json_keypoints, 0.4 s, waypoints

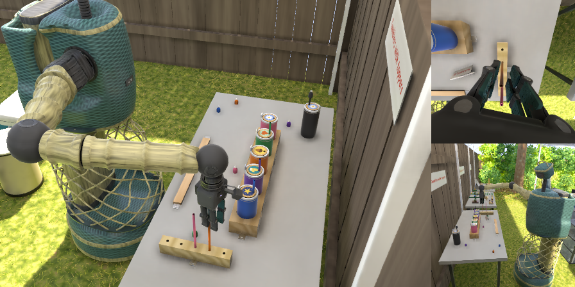R 779 -555 204, 1 0 -100, -20 -98 0, 23. Base. Camera 1065 -1313 1147, -27 73 -63, 94 34 -1
{"arm": {"points": [778.0, -555.4, 323.5, 783.0, -534.1, 203.6, 774.2, -576.4, 203.5]}, "base": [0.0, 0.0, 0.000]}

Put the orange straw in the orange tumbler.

{"arm": {"points": [777.9, -555.2, 314.6, 783.2, -533.8, 194.7, 774.4, -576.1, 194.5]}}
